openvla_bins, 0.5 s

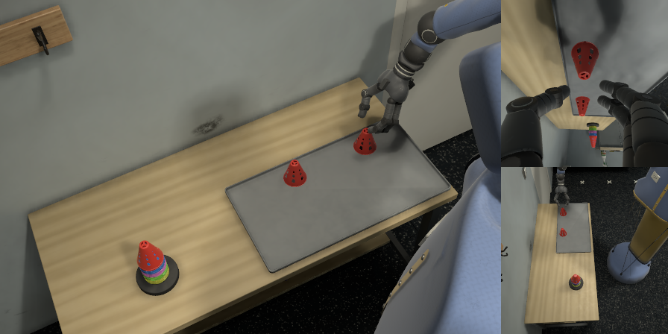R 369 -145 1865, -41 71 57, 42 70 -57, 50, tips 0 -37 177, 15 36 178, -15 36 178. Base. Camera 1570, -8 -59 -80

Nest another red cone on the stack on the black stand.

129 138 144 128 128 128 84 128 128 128 128 128 128 128 128 128 128 128 128
